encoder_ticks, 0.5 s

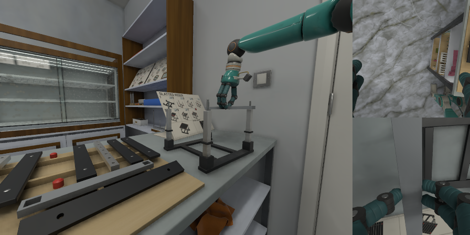R joints 86 115 -70 81 112 -86 -89, 394 -621 183, 13 2 -99, 19 98 4, 23, tips 0 -20 145, 12 20 146, -12 20 147. L joints 147 22 105 74 67 95 -155, 510 464 355, 26 0 -97, -1 -100 0, 126, tips 0 75 145, 12 -74 147, -12 -74 147. Torso joints 442. Base. Head -46 6. Camera 169 -66 185, 69 -71 -10, -72 -70 0
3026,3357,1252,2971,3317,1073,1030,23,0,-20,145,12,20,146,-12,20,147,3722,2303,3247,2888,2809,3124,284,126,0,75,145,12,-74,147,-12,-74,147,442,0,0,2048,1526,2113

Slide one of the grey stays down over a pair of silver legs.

3022,3373,1245,2989,3325,1099,1029,8,0,-6,139,12,10,143,-12,9,143,3722,2304,3247,2888,2809,3124,284,126,0,75,145,12,-74,147,-12,-74,147,442,0,0,2048,1526,2115
